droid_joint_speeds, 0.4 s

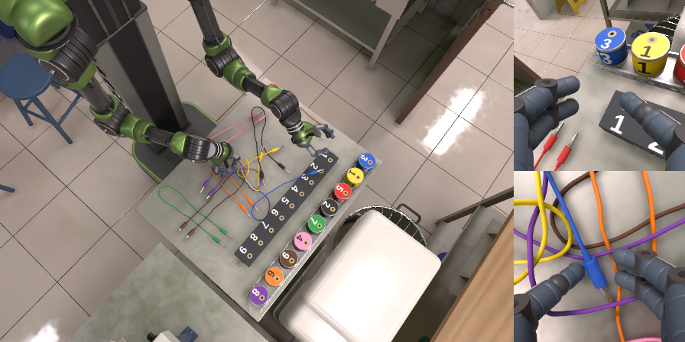R joints -17 -8 113 29 -71 121, 459 -61 22, 20 -1 -98, -32 -95 -5, 25, tips 0 -22 145, 12 20 147, -12 21 147. L joints -8 13 99 3 -63 94, 702 218 154, 63 52 -57, 40 -85 -34, 36, tips 0 27 146, 12 -26 147, -12 -26 147. Torso joints 623. Base. Camera 855 -362 1369, -21 26 -94, 76 65 1

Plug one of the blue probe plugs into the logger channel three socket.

[0.01, 0.11, -0.08, 0.15, -0.38, -0.46, 0.87, 0.000, 0.008, -0.001, 0.000, -0.016, 0.001, 0.000, -0.012, 0.000, 0.00, 0.00, 0.00, 0.00, 0.00, 0.00, 0.71, 0.000, 0.000, 0.000, 0.000, 0.000, 0.000, 0.000, 0.000, 0.000, 0.000, 0.000, 0.000, 0.000]
